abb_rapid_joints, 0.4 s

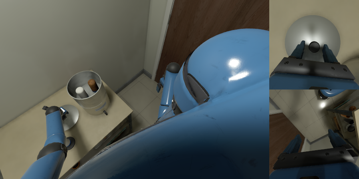R joints 50 0 109 1 -107 -34, 312 -485 185, 4 -1 -100, 26 96 0, 94. L joints -2 29 40 -9 -50 -154, 640 220 42, 32 11 -94, 33 -94 0, 62. Torso joints 819. Base. Head -37 60. Camera 83 -40 948, 40 -30 -87, -61 -80 0
T_ROB_R: MoveAbsJ [49.9,-0.2,109.2,1.1,-107.0,-34.4], vmax, fine, tool0;
T_ROB_R: g_MoveTo 94.0;
T_ROB_L: MoveAbsJ [-2.4,28.8,39.6,-9.1,-50.3,-153.5], vmax, fine, tool0;
T_ROB_L: g_MoveTo 61.7;
Set_torso [819.1];
Set_base [0.0,0.0,0.0];
Set_head [-37.2,60.1];

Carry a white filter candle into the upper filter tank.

T_ROB_R: MoveAbsJ [37.1,-9.6,123.3,1.7,-95.4,-0.8], vmax, fine, tool0;
T_ROB_R: g_MoveTo 86.0;
T_ROB_L: MoveAbsJ [-2.5,19.1,63.7,-6.9,-64.5,-142.0], vmax, fine, tool0;
T_ROB_L: g_MoveTo 65.7;
Set_base [0.0,-0.1,0.0];
